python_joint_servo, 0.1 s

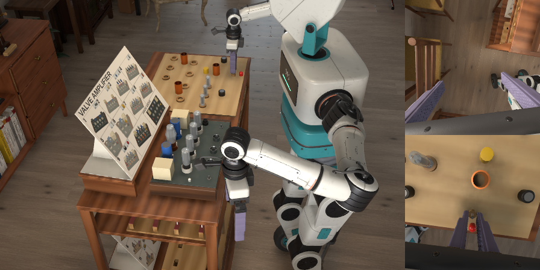R joints 88 116 -101 109 87 -78 11, 224 -581 45, 0 0 -100, -30 -95 0, 18. L joints 118 76 -97 99 -80 109 -156, 400 441 248, 0 0 -100, 0 -100 0, 128. Torso joints 401. Base. Camera 546 1246 1233, -7 -76 -65, -99 12 -4
right.servo_j([1.544, 2.020, -1.755, 1.907, 1.512, -1.367, 0.197])
right.gripper.move(0.018)
left.servo_j([2.057, 1.332, -1.692, 1.727, -1.397, 1.899, -2.723])
left.gripper.move(0.128)
torso.move(0.401)
base.move(0.000, 0.000, 0.000)

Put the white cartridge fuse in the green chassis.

right.servo_j([1.542, 2.020, -1.760, 1.907, 1.511, -1.360, 0.197])
